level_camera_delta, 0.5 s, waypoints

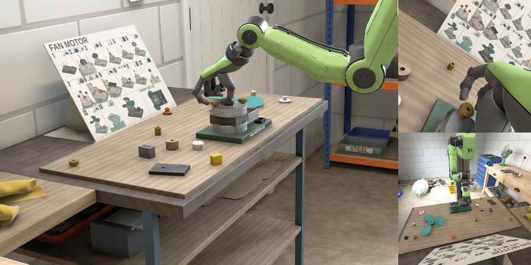R 28 393 1539, 0 100 0, -84 0 55, 10, tips 8 30 106, 28 65 108, 6 44 70, -10 42 62. Base. Camera 491, -1 29 96, 100 4 0

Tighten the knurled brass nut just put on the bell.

R500500500500500500490t504510498i497488497m500500499r500500500 B500500500
